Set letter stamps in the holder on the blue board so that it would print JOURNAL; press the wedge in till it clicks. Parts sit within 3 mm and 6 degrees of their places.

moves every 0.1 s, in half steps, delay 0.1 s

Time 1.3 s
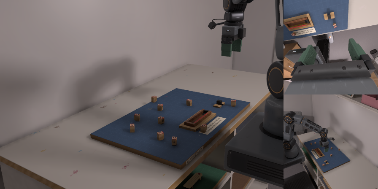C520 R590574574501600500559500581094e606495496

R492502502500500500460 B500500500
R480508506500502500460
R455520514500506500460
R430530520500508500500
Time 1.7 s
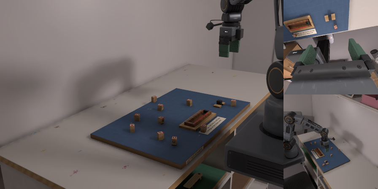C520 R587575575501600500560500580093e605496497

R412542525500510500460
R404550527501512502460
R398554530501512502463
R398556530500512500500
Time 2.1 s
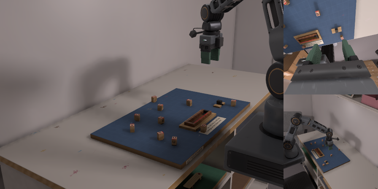C520 R567585581501600500566500575057e598500508

R402556528501512502500
R402554528501512502500
R399554527501512502500
R400554529501512502500
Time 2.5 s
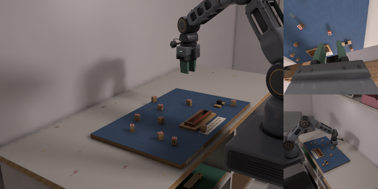C520 R545596587501600500573500569034e586509520

R398556530501512502500
R400554529501510502500
R402556528501510502500
R410556526501510502500
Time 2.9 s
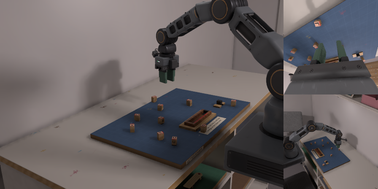C520 R521610594501600500579500562034e569530532

R434552520501508502500
R459546512501506502500
R481534507
R495524503
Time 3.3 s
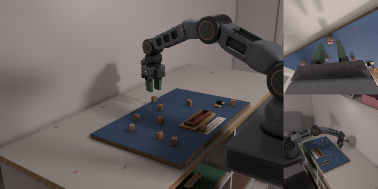C520 R511619597500600500581500558034e563542535

R501510502500500500500
R501504502
hold
R500500500
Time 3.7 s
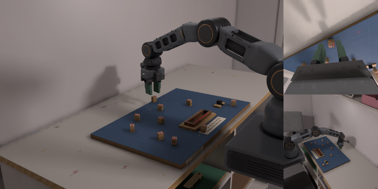C520 R511622597500600500581500558034e562545536

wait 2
R497506504500498500500
R495514507
R495522507500498500500
R498522505
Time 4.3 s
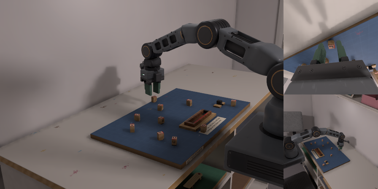C520 R510623598500600500581500559034e561547536

R501518502
R500512500
hold
R500502500
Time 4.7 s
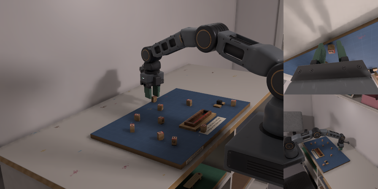C520 R510627599500600500581500559034e561550537

hold
hold
hold
R500500500500500500466
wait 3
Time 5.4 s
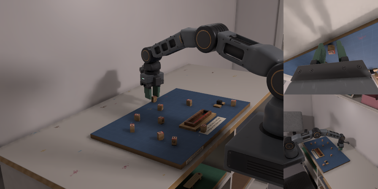C520 R510627599500600500581500559032e561550537

hold
hold
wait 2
R500496500
R500488500
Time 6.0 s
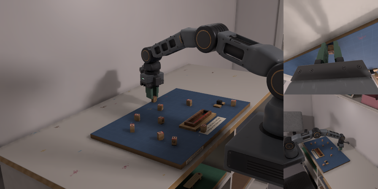C520 R510627599500600500581500559019e561550537

R500476500
R500462500
R504456494500504500500
R511460478500512500500
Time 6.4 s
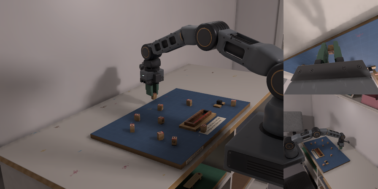C520 R510622599500600500581500559019e561548536

R523470457500524500500
R539486431500536500500
R549496412498546501500
R554498405497550499500
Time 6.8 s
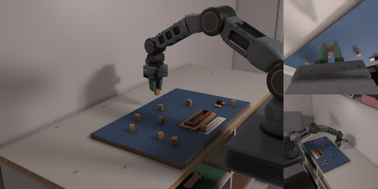C520 R516616587499600501592500540019e567527527

R554500405497552499500
R557502401499554498500
R556500399499554498500
R554500400497552499500
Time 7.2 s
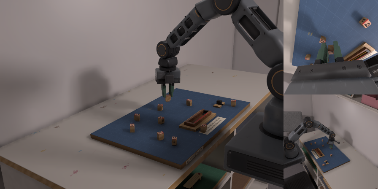C520 R527616569499600501600500506019e572515519

R555502402497554499500
R555500402497554499500
R553500406499550498500
R549502412499546498500
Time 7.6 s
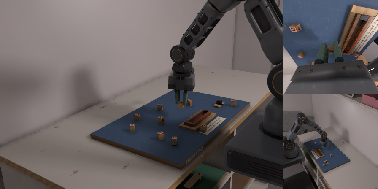C520 R538616547500600500594500466019e580504507

R538508433498536501500
R523512461498522501500
R511512481499510498500
R504510494499504498500
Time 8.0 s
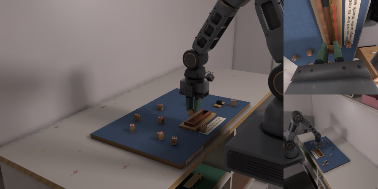C520 R547618532500600500581500442019e585500499

R500506500
hold
R500500500
hold
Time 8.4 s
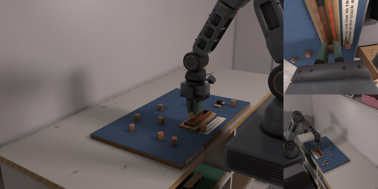C520 R547619531500600500581500441019e585500500

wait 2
R497502499
R496506497500498500500
R495508496
R496510497500498500500
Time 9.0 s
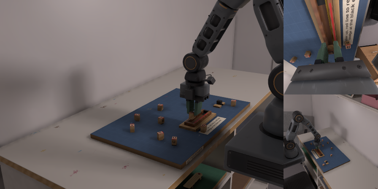C520 R546620531500600500581500442019e584501500

R497510499
R500510500
R500510500
R500510500
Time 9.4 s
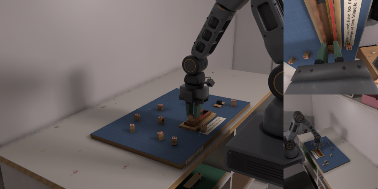C520 R546622531500600500582500442019e582502501

R498510501
R500510500
R499510498
R498508496
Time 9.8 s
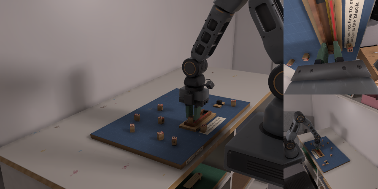C520 R546624531500600500582500442019e581502502

R498506496
R498504496
hold
hold
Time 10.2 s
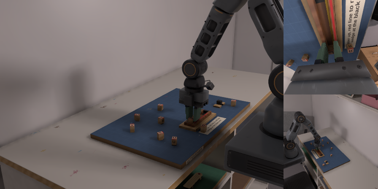C520 R546625530500600500582500442019e580503503

R500500500500500500500
hold
hold
hold
R500500500500500500515
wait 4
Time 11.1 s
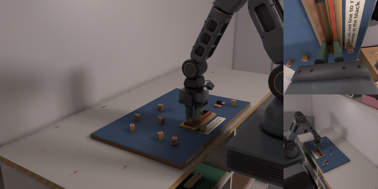C520 R546625530500600501582500442019e580503502

hold
hold
hold
R499498498
R499494498
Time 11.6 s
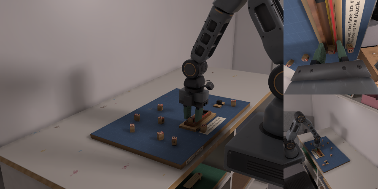C520 R546625530500600501582500442034e580503502

R499488498498500501500
R497476499498498501500
R490472498500492500500
R478478496500476500500
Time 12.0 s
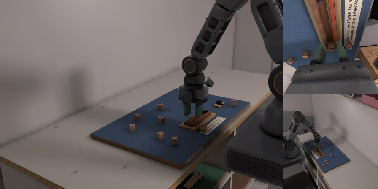C520 R545621530500600500582500443034e582502501

R458488492500456500500
R438496489500434500500
R426500487500420500500
R421500487500416500500
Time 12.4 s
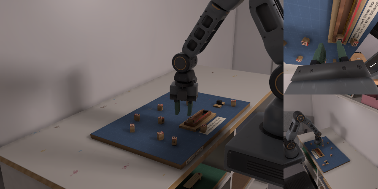C520 R532619528500600500599500487034e577503499

R419500487500414500500
R419500487500414500500
R421500487501416502500
R418500486501414502500
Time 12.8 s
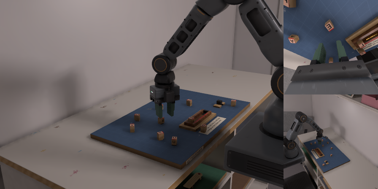C520 R514619525500600500586500550034e568508499

R418500486500414500500
R419500487500414500500
R421500487499414503500
R426500487499418503500
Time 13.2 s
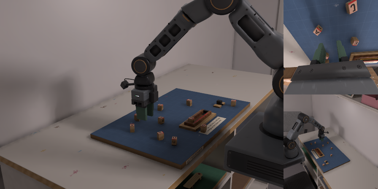C520 R499619523500600500545500589034e560514499

R434502489500428500500
R453506492500448500500
R473510496501470502500
R487512497501488502500
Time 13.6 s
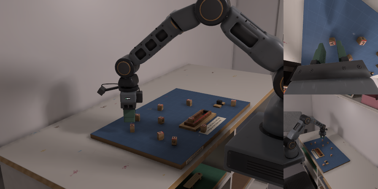C520 R486620520500600500497500600034e552522498

R497512499
R501508502500500500500
R503504501
R500502500
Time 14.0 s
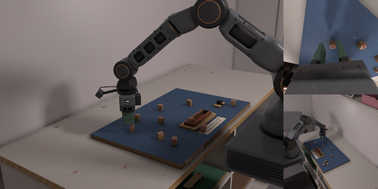C520 R485622520500600500496500600034e551523498

hold
hold
R500506504
R499512507
R499520507
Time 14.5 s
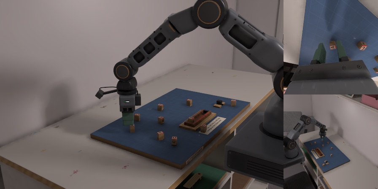C520 R485623521500600500496500600034e550524499

R499522503500502500500
R500518500
R500512500
hold
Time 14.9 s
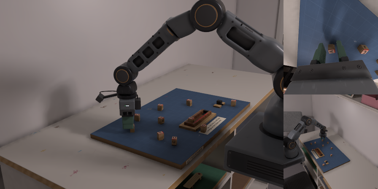C520 R485627521500600500497500600034e549526499

hold
R500500500
hold
hold
R500500500500500500466
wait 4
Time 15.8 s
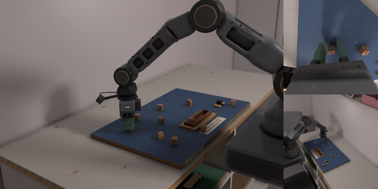C520 R485627521500600500497500600029e549526500

hold
hold
hold
R500496500
R500488500
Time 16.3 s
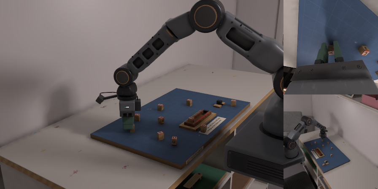C520 R485627521500600500497500600019e549526500

R502476499
R502464499
R508458503500506500500
R519462506500518500500
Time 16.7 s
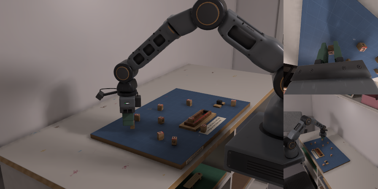C520 R485622521500600500497500600019e551524499

R539472511500540500500
R565488514500566500500
R583498518500584500500
R591500520497590499500
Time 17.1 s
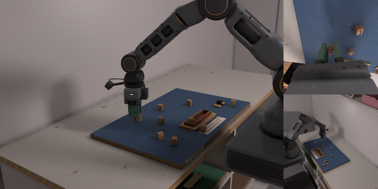C520 R494617523500600500527500596019e558516499

R591500520497592499500
R591500520499592498500
R591498520501594497500
R591498520499592498500
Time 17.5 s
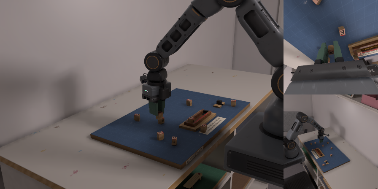C520 R514617528500600500583501556019e569508500

R591500520500594500500
R591500520500594500500
R589502520499590498500
R583504518499582498500
